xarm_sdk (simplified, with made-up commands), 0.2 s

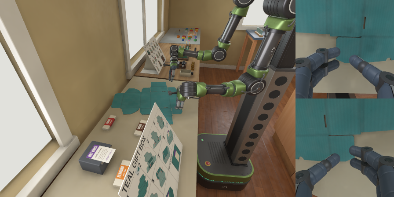R 500 -168 928, 9 28 -96, 12 -96 -27, 15, tips 0 -16 145, 12 16 147, -12 16 147. L 468 182 930, 14 -26 -95, 5 -96 27, 15, tips 0 16 145, 12 -16 146, -12 -16 146. Base. Camera 558 1026 1554, 10 -82 -57, -99 -10 -3
right.set_servo_cartesian([500.1, -168.0, 927.7, -164.4, -7.0, 5.1])
right.set_gripper_position(100)
right.move_thumb(0.0, -16.3, 145.1)
right.move_index(11.5, 15.6, 146.7)
right.move_middle(-11.5, 15.5, 146.7)
left.set_servo_cartesian([468.1, 182.4, 929.5, 164.1, -7.0, 5.2])
left.set_gripper_position(99)
left.move_thumb(0.0, 16.1, 145.3)
left.move_index(11.5, -15.7, 146.4)
left.move_middle(-11.5, -15.7, 146.4)
base.move(0.0, 0.0, 0.0)

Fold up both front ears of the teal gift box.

right.set_servo_cartesian([504.1, -169.1, 884.2, -158.9, -0.8, 5.3])
right.set_gripper_position(101)
right.move_thumb(0.0, -16.6, 145.2)
right.move_index(11.5, 15.9, 146.8)
right.move_middle(-11.5, 15.9, 146.8)
left.set_servo_cartesian([471.2, 182.5, 885.1, 159.0, -1.1, 5.1])
left.set_gripper_position(101)
left.move_thumb(0.0, 16.8, 146.0)
left.move_index(11.5, -15.9, 147.1)
left.move_middle(-11.5, -15.9, 147.1)
base.move(0.0, -0.1, 0.0)
